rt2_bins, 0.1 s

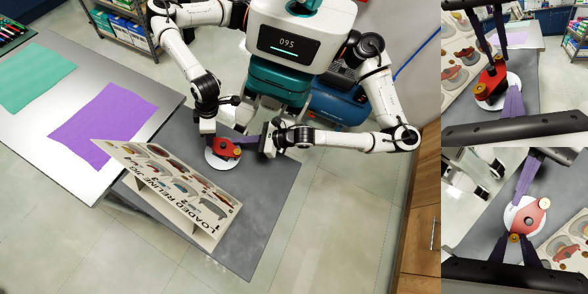R 489 -117 82, 1 0 -100, 88 48 1, 34. L 434 -35 31, 18 -82 -54, -98 -21 0, 0. Base. Camera 796 86 736, -40 -21 -89, -46 89 0

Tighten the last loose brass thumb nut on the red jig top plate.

0 128 128 128 128 128 129 255 128 128 128 128 128 128 255 128 128 128
